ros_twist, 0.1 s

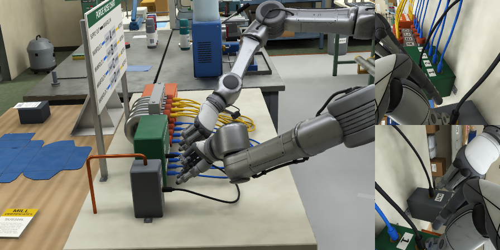R 776 32 141, 78 -2 -63, -1 100 -5, 6, tips 16 34 134, 17 67 136, 7 47 80, -11 44 72. L 777 176 106, 74 4 -67, -1 100 5, 6, tips 16 -35 134, 17 -67 135, 7 -47 80, -11 -44 71. Base. Camera 679 1325 724, 6 -93 -37, -100 -4 -5

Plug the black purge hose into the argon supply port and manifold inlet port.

right_twist: {linear: {x: -0.038, y: 0.003, z: 0.054}, angular: {x: 0.00, y: 0.00, z: 0.00}}
right_gripper: {position: 0.009}
right_thumb: {thumb_x: -0.009, thumb_y: -0.031, thumb_z: 0.000}
right_index: {index_x: -0.009, index_y: 0.031, index_z: 0.000}
right_middle: {middle_x: 0.000, middle_y: 0.000, middle_z: 0.000}
right_ring: {ring_x: 0.000, ring_y: 0.000, ring_z: 0.000}
left_twist: {linear: {x: -0.042, y: 0.005, z: 0.055}, angular: {x: 0.00, y: 0.00, z: 0.00}}
left_gripper: {position: 0.009}
left_thumb: {thumb_x: -0.007, thumb_y: 0.041, thumb_z: 0.000}
left_index: {index_x: -0.009, index_y: -0.039, index_z: 0.000}
left_middle: {middle_x: 0.000, middle_y: 0.000, middle_z: 0.000}
left_ring: {ring_x: 0.000, ring_y: 0.000, ring_z: 0.000}
cmd_vel: {linear: {x: 0.000, y: 0.000}, angular: {z: 0.00}}
